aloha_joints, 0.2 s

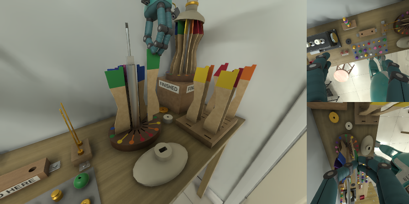R joints 109 51 -85 72 -60 95 25, 508 -143 1054, -23 12 -97, -92 -34 18, 0, tips 0 -8 144, 12 7 146, -12 7 146. L joints 94 97 -54 121 -64 102 -39, 340 322 1126, 1 0 -100, 0 -100 0, 126, tips 0 75 145, 12 -74 147, -12 -74 147. Torso joints 473. Base. Head -19 27. Camera 195 -30 1054, 84 -29 -45, -32 -95 0
[1.633, 1.699, -0.942, 2.112, -1.109, 1.783, -0.681, 1.00, 0.000, 0.075, 0.145, 0.012, -0.074, 0.147, -0.012, -0.074, 0.147, 1.900, 0.890, -1.484, 1.261, -1.039, 1.655, 0.435, 0.00, 0.000, -0.008, 0.144, 0.012, 0.007, 0.146, -0.012, 0.007, 0.146, 0.473, 0.000, 0.000, 0.000, -0.330, 0.471]

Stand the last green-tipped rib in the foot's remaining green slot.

[1.633, 1.699, -0.942, 2.112, -1.108, 1.782, -0.681, 1.00, 0.000, 0.075, 0.145, 0.012, -0.074, 0.147, -0.012, -0.074, 0.147, 1.896, 0.813, -1.490, 1.153, -1.052, 1.650, 0.426, 0.00, 0.000, 0.011, 0.134, 0.012, -0.007, 0.139, -0.012, -0.007, 0.139, 0.473, 0.000, 0.000, 0.000, -0.329, 0.469]
